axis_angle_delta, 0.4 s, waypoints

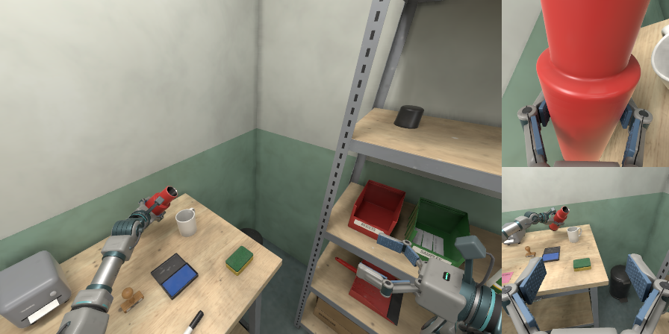R 232 -378 1273, 95 26 -14, 26 -97 -5, 96. L 866 -4 1048, 84 -38 -38, -53 -47 -70, 71. Base. Camera 117 -48 1629, 75 -41 -52, -48 -88 0

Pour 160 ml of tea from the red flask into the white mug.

right position: -0.1 0.0 0.0; rotation: -0.81 -0.51 0.29 0.1
left position: 0.0 0.1 -0.1; rotation: 0.96 -0.28 0.03 1.3; gripper: 6.2
base: 0.0 0.0 0.0
